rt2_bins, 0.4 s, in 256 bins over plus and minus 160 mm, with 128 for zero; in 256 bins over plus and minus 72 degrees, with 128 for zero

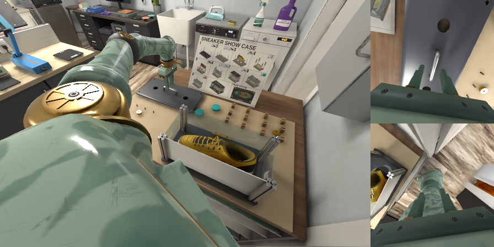R 262 -121 1187, 0 0 -100, -17 -99 0, 38. L 395 699 938, 0 1 -100, -87 -50 0, 40. Base. Head 57 49. Camera 94 65 1411, 35 55 -76, 84 -54 0

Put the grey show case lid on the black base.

0 128 128 128 128 128 128 167 127 128 103 128 128 127 163 128 128 128 128 128
